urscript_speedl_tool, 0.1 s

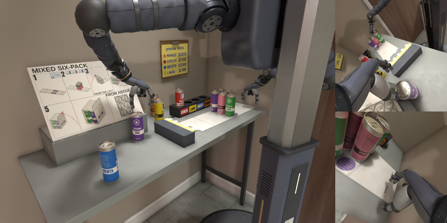R 524 396 1282, 11 99 9, -65 0 76, 68, tips 15 5 124, 23 88 125, 6 88 125, -10 40 66, -21 39 59. L -126 280 898, 0 100 0, -91 0 -41, 68, tips 15 -5 124, 24 -88 126, 6 -88 126, -10 -40 66, -21 -39 60. Base. Camera 1254, -1 33 94, 100 3 0

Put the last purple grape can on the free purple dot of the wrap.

speedl(in_tool([0.000, 0.000, 0.000, 0.00, 0.00, 0.00]), a=5) # right
rq_move(74) # right
set_thumb([0.000, 0.000, 0.000]) # right
set_index([0.000, 0.000, 0.000]) # right
set_middle([0.000, 0.000, 0.000]) # right
set_ring([0.000, 0.000, 0.000]) # right
set_little([0.000, 0.000, 0.000]) # right
speedl(in_tool([0.010, 0.076, 0.018, 0.02, -0.02, -0.07]), a=5) # left
rq_move(73) # left
set_thumb([0.000, 0.000, 0.000]) # left
set_index([0.000, 0.000, 0.000]) # left
set_middle([0.000, 0.000, 0.000]) # left
set_ring([0.000, 0.000, 0.000]) # left
set_little([0.000, 0.000, 0.000]) # left
set_base([0.000, 0.000, 0.00])
